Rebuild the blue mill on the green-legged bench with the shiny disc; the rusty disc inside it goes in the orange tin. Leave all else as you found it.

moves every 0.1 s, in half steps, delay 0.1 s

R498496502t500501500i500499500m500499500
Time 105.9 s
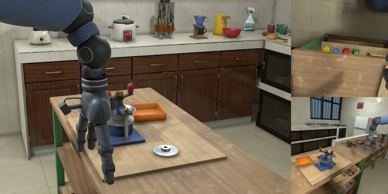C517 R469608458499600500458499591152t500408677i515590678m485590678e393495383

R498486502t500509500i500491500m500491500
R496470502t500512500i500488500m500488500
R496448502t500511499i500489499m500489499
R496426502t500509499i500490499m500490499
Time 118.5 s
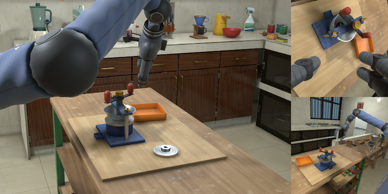C517 R497578554485584552514450585065t500455677i515543678m485543678e461533415

R494508504481512507500e494450528
R496504500484514505500e492452528
R496502498484514505500e492454526
R496502494484514505500e490454525
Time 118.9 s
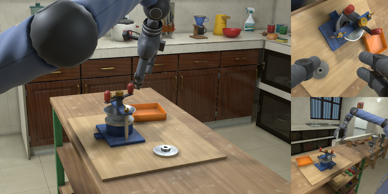C517 R497580554486590542526463589065t500455677i515543678m485543678e460522421

R499502492484516503500e488454525
R501500490484516501500e486456525
R501498488484514501500e484456525
R501496486484514501500e484458523
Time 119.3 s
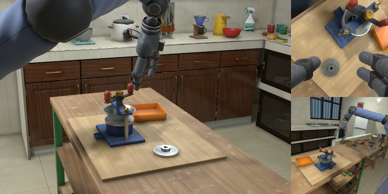C517 R498581552488594532537474589065t500455677i515543678m485543678e456511426

R501494484486516501500e484460521
R503492484486516501500e482460521
R503492482488516499500e483464519
R503490482488516499500e481464517
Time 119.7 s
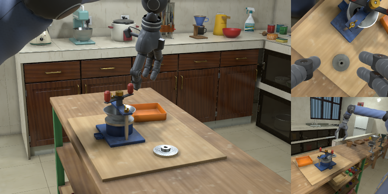C517 R499581548490596524547483587065t500455677i515543678m485543678e453504430

R503488480488516499500e481464519
R503488480488514499500e481466519
R501488480488514499500e481470517
R502488478490514499500e481472515
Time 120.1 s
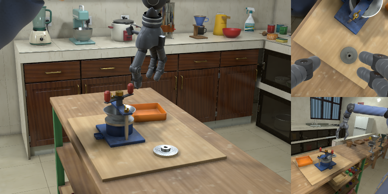C517 R500579542493598516558491581065t500455677i515543678m485543678e447494434

R504486478490514497500e481472513
R503486480490514497500e483474513
R501486482492512497500e485476513
R501488482492512497500e483478511
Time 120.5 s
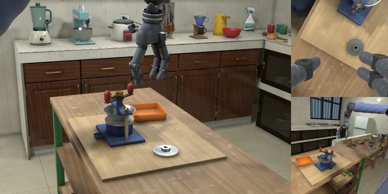C517 R502577537495599510567496575065t500455677i515543678m485543678e442488436

R501486482492512497500e485480511
R501486482494510498500e487484509
R501486484494510498500e487484509
R501488486494510498500e489486509
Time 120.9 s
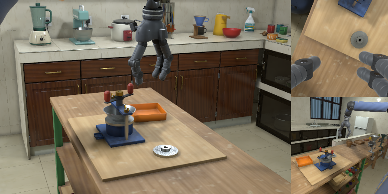C517 R503574533498600505573498569065t500455677i515543678m485543678e438483438

R501488486496508500500e489486509
R499488488496508500500e489488507
R499490490496508498500e492492505
R499492490496506498500e496494506
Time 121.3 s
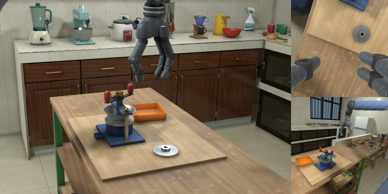C517 R504572530499600502577500563065t500455677i515543678m485543678e435480439

R499492492496504498500e496494504
R498492494498504498500e498496504
R496492496
R496494496498502500500
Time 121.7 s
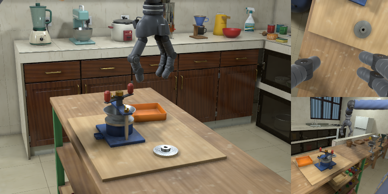C517 R504571528500600501579500561065t500455677i515543678m485543678e434478440

R498496498
hold
hold
hold
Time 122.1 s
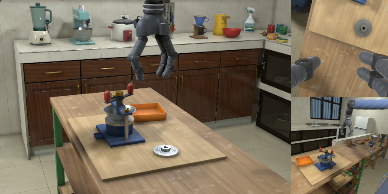C517 R504571527500600500580500560065t500455677i515543678m485543678e434478440

hold
R486500521500502500500
R479506547500504500500
R471512568500506500500e518500533
R464514586500506500500e519500543
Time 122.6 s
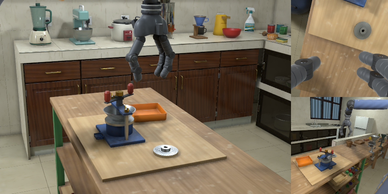C517 R501572534500600500581500558065t500455677i515543678m485543678e436478445

R460516591500508500500e525504546
R460518591502508500500e527506548
R459518593502508500500e526508552
R459518593502508500500e526510556
